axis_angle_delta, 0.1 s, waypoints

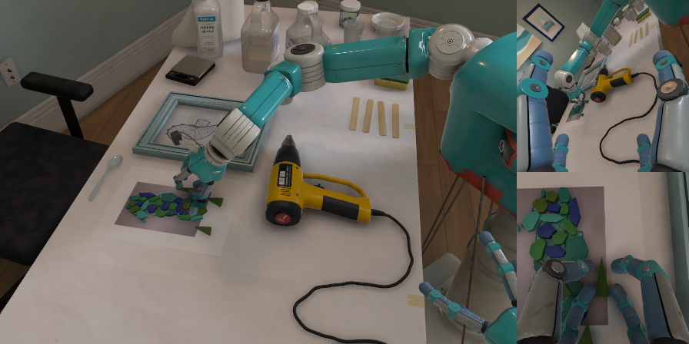R 637 -453 20, 40 -41 -82, -91 -6 -41, 29, tips 0 -22 123, 21 0 123, 0 21 123, -21 0 123. L 458 112 211, -30 -94 -15, -95 30 -3, 126, tips 0 73 123, 73 0 123, 0 -73 123, -73 0 123. Camera 902 256 778, -39 -60 -70, -83 55 -1

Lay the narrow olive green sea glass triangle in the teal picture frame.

right position: -0.1 0.1 -0.1; rotation: -0.08 -0.49 0.87 0.7; gripper: 2.4; thumb: 0.0 0.5 0.0; index: -0.5 0.0 0.0; middle: 0.0 -0.4 0.0; ring: 0.4 0.0 0.0
left position: 0.0 0.0 0.0
